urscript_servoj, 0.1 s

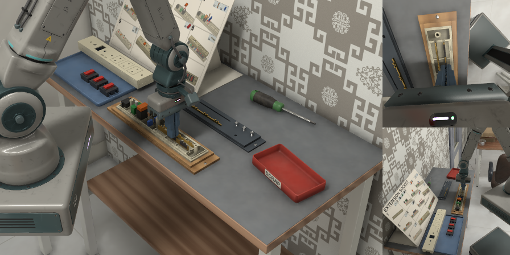R joints -28 30 7 132 -10 19 92, 367 206 48, 0 0 -100, -75 -66 0, 2. Torso joints 580. Base. Camera 434 -976 951, -1 80 -60, 100 1 -1
servoj([-0.4903, 0.5247, 0.1140, 2.2954, -0.1748, 0.3307, 1.6052])
rq_move(251)
set_torso([0.580])
set_base([0.000, 0.000, 0.0000])

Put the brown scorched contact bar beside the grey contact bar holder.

servoj([-0.4803, 0.4885, 0.1287, 2.2806, -0.1614, 0.3816, 1.5947])
rq_move(255)
